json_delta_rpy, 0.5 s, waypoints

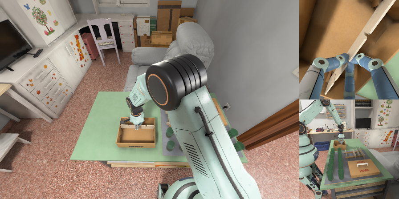R 385 315 875, -3 3 -100, 100 5 -3, 0, tips 0 -9 146, 5 5 146, -6 5 146. Base. Camera 45 214 1567, 64 4 -77, 6 -100 0

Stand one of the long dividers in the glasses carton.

{"arm": {"position": {"x": -2.8, "y": 0.3, "z": -4.6}, "rotation": {"roll": -1.3, "pitch": -0.1, "yaw": 0.0}, "grip": 0.04, "thumb": {"thumb_x": 0.0, "thumb_y": 14.9, "thumb_z": -8.9}, "index": {"index_x": -16.8, "index_y": -11.3, "index_z": -12.9}, "middle": {"middle_x": 16.9, "middle_y": -11.1, "middle_z": -12.0}}, "base": {"forward": -0.1, "left": -0.2, "turn_left": 0.0}}
